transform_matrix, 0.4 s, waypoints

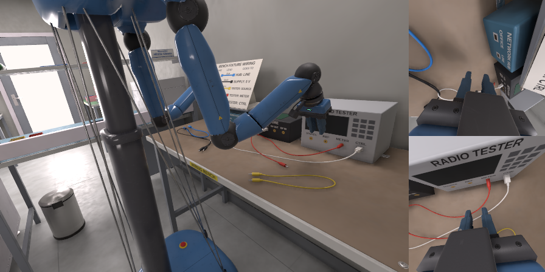R 479 -385 133, 40 0 -91, 0 -100 0, 24. L 473 168 104, 27 -42 -86, 75 -46 46, 27. Base. Camera -255 -742 403, 52 79 -33, 81 -58 -11
right matrix: 0.915 -0.001 0.404 0.479 -0.002 -1.000 0.003 -0.385 0.404 -0.003 -0.915 0.133; gripper: 0.024
left matrix: 0.597 0.754 0.274 0.473 0.780 -0.464 -0.420 0.168 -0.190 0.465 -0.865 0.104; gripper: 0.027
base: 0.000 0.000 0.000

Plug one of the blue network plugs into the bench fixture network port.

right matrix: 0.915 -0.001 0.404 0.479 -0.002 -1.000 0.002 -0.385 0.404 -0.003 -0.915 0.133
left matrix: 0.308 0.929 0.208 0.455 0.951 -0.306 -0.041 0.254 0.025 0.210 -0.977 0.101
